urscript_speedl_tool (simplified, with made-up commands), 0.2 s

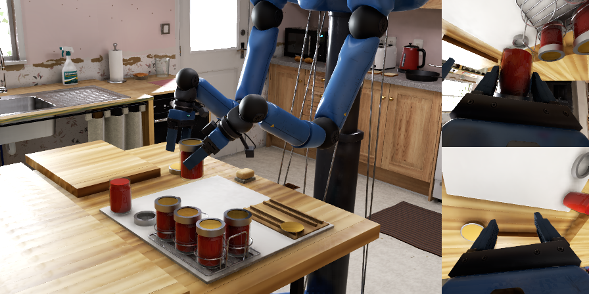R -136 520 1645, -14 98 -16, -44 -20 -88, 77. L -69 465 1359, -71 69 15, -20 0 -98, 67. Base. Camera 669, 0 30 95, 100 -1 0

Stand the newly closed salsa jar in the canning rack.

right: speedl(in_tool([0.000, 0.000, 0.000, 0.00, 0.00, 0.00]), a=5)
right: rq_move(46)
left: speedl(in_tool([0.122, 0.094, 0.051, 0.00, 0.00, 0.00]), a=5)
left: rq_move(116)
set_base([0.000, 0.000, 0.00])
